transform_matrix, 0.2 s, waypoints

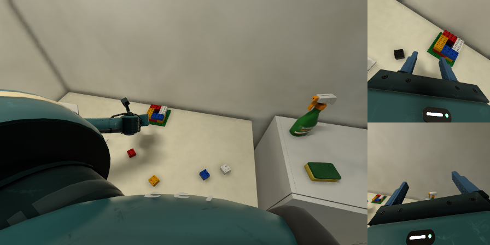R 456 -237 1380, 89 45 -7, 45 -84 30, 110. L 416 507 848, 56 51 -65, 68 -74 0, 55. Base. Head 33 48. Camera 95 43 1401, 56 37 -74, 55 -84 0
right matrix: -0.079 0.452 0.889 0.456 0.299 -0.840 0.454 -0.237 0.951 0.301 -0.069 1.380; gripper: 0.110
left matrix: 0.481 0.677 0.557 0.416 0.444 -0.736 0.512 0.507 0.756 0.001 -0.654 0.848; gripper: 0.055
base: 0.000 0.000 0.000
head: 0.577 0.836

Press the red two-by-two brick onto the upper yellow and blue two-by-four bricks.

right matrix: -0.079 0.452 0.889 0.456 0.299 -0.840 0.453 -0.237 0.951 0.301 -0.069 1.380
left matrix: 0.426 0.790 0.441 0.367 0.546 -0.613 0.571 0.489 0.721 -0.003 -0.693 0.844
head: 0.578 0.836
